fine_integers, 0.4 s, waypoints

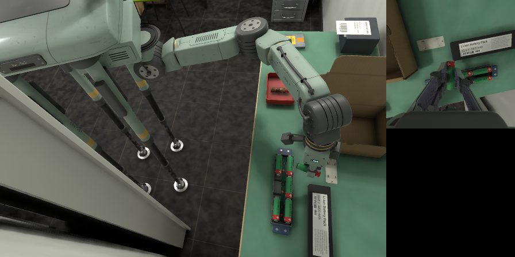R 650 -460 99, 7 -13 -99, -50 -86 8, 17. Base. Camera 405 -679 813, -8 50 -86, 98 -12 -17
65035,-45976,9867,29274,-7821,1573,1703,0,0,0

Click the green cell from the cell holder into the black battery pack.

60865,-46631,9073,23498,-17321,2077,24,16,39,0
